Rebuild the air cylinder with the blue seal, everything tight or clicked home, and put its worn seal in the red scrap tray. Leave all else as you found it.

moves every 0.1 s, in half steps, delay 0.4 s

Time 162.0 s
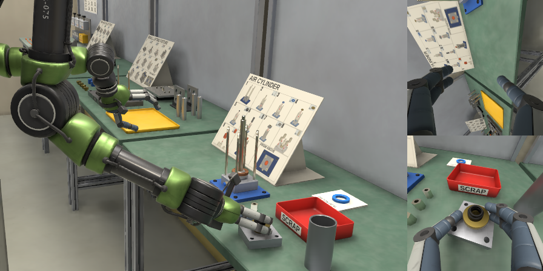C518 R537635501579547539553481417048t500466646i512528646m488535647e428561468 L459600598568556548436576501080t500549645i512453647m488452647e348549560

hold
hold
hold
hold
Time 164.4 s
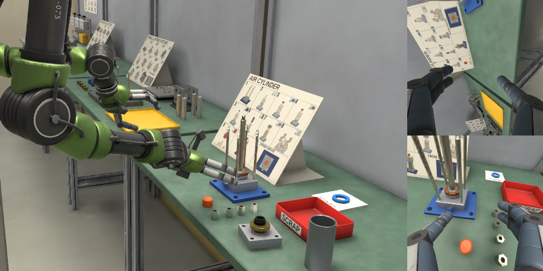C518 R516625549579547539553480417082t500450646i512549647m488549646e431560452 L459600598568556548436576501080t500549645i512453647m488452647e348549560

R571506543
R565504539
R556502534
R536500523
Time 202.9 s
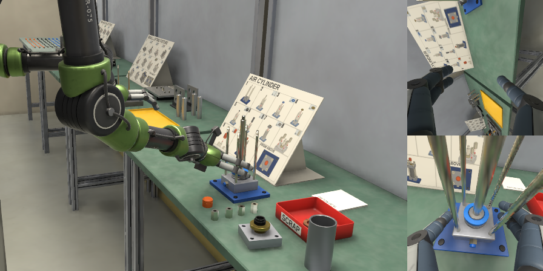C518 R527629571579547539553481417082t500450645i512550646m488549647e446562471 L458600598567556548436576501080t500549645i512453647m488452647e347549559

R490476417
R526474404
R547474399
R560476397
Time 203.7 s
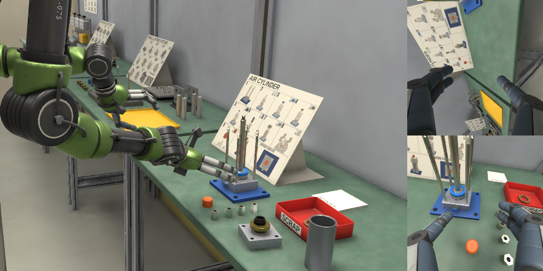C518 R517623547579547540553481417082t500450645i512550646m488549647e429560451 L458600598568556548436577501080t500549645i512453647m488452647e347549559

R551502388508510503500
R547512388508510503500
R540522393506508504500
R528530409
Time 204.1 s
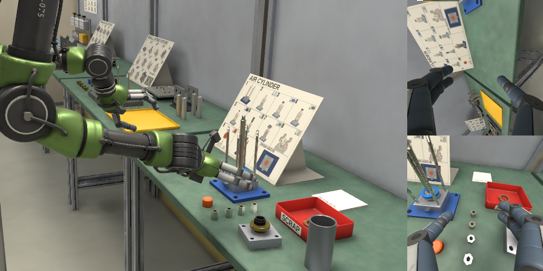C518 R527620529579547540552484416082t500450645i512550646m488549647e421559455 L458600598568556548436576501080t500549645i512453647m488452647e347549559

R516532432
R507524460500502500500
hold
hold
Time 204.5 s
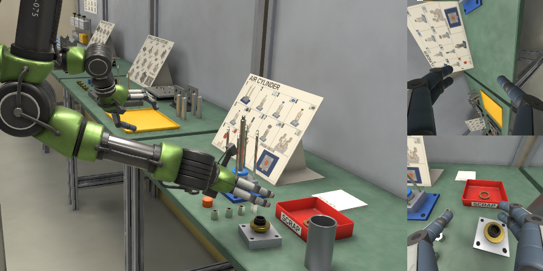C518 R535622509580546538548489413082t500450645i512550646m488549647e421560464 L458600598568556548436576501080t500549645i512453647m488452647e347549559

hold
hold
hold
hold
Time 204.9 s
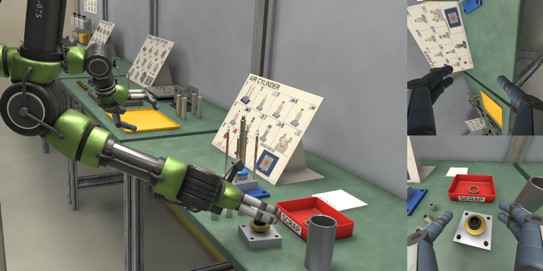C518 R537626500580546538547490412082t500450645i512550646m488549647e424560467 L458600598567556548436576501080t500549645i512453647m488452647e347549559

hold
R500518500501500502500t500505500i500495500m500496500
R498536501i500494500m500490500
R498546501t500505500i500494500m500495500
R498544501t500505500i500494500m500495500
R499530498t500505500i500494500m500497500
Rt500509499i500493500m500493499
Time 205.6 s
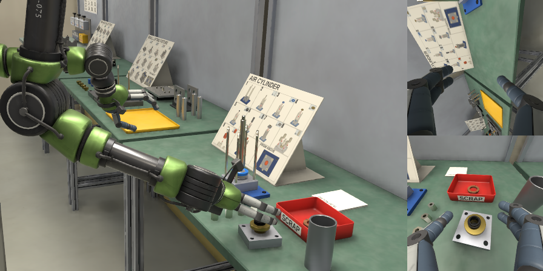C518 R537627500580547537547490412081t500451645i512549646m488548647e424560467 L458600598568556548436576501080t500549645i512453647m488452647e347549559

R499504498t500502500i500498500m500498500
R498500501t500511499i500492500m500492499
Rt500498500i500501500m500501500
hold
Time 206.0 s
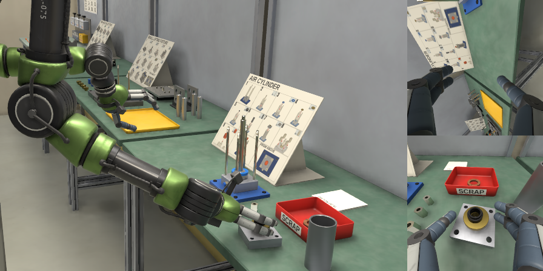C518 R537634501580547538547491412067t500458645i512541646m488541647e428561467 L458600598567556548436576501080t500549645i512453647m488452647e347549559

Rt500494501
hold
hold
hold
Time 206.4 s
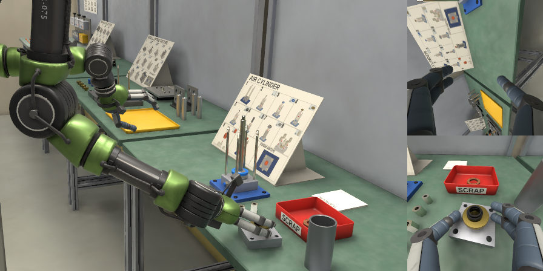C518 R537635500580547538547491412053t500466645i512536646m488535646e428561467 L458600598567556548436576501080t500549645i512453647m488452647e347549559

Rt500504500i500496500m500496500
R500498500t500512500i500488501m500488501
Ri500488500m500488500
Rt500502500i500498500m500498500
Rt500505499i500497499m500497499
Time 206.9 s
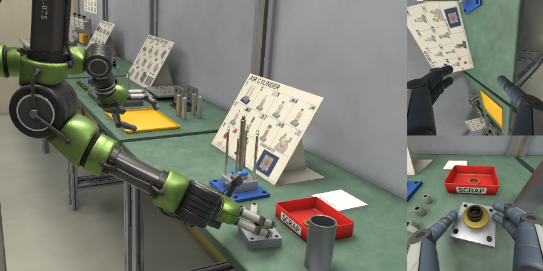C518 R537635501580547538547491412062t500460646i512539646m488538646e428561467 L458600598567556548436576501080t500549645i512453647m488452647e347549559

Rt500507498i500496499m500495499
Rt500510498i500493499m500492499
Ri500494499m500492498
Rt500507498i500495499m500490498
Rt500507498
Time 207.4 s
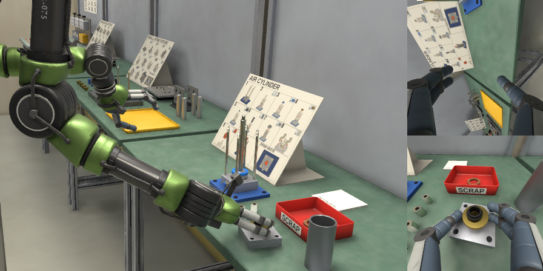C518 R537635501580547538547491412045t500468646i512530646m488530647e428561467 L458600598567556548436576501080t500549645i512453647m488452647e347549559

hold
Rt500507499i500499500m500489498
hold
R499496498
